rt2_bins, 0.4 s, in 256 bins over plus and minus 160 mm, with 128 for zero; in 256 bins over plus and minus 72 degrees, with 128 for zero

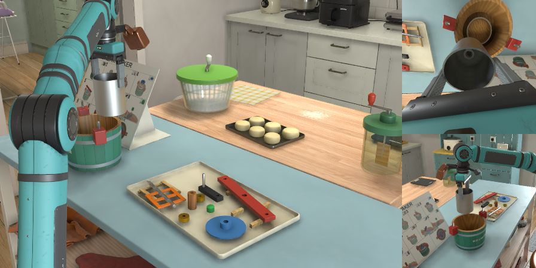R 691 394 271, 0 0 -100, 0 100 0, 94. Camera -324 -693 691, 75 54 -38, 58 -81 -1

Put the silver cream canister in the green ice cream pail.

0 104 159 112 128 128 128 59
